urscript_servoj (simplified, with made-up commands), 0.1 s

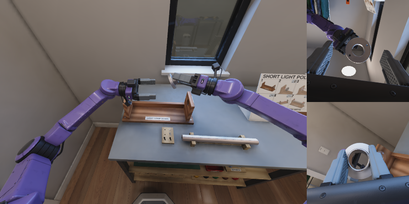R joints 93 70 94 116 142 17 -10, 556 -107 331, 52 85 -6, 57 -40 -71, 40. L joints 59 39 127 93 126 57 92, 547 2 278, 2 -100 0, 100 2 9, 90. Torso joints 686. Base. Head 0 45. Camera 132 0 604, 71 0 -71, 0 -100 0
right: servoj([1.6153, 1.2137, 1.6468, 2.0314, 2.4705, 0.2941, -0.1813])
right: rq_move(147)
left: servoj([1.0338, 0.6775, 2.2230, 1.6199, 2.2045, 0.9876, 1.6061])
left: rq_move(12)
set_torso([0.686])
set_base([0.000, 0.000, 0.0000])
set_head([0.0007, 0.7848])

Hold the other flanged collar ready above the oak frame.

right: servoj([1.5099, 1.1912, 1.7519, 2.0298, 2.5598, 0.2799, -0.2924])
right: rq_move(174)
left: servoj([1.0188, 0.6734, 2.2325, 1.6263, 2.2286, 0.9577, 1.6450])
set_base([0.000, 0.000, -0.0003])
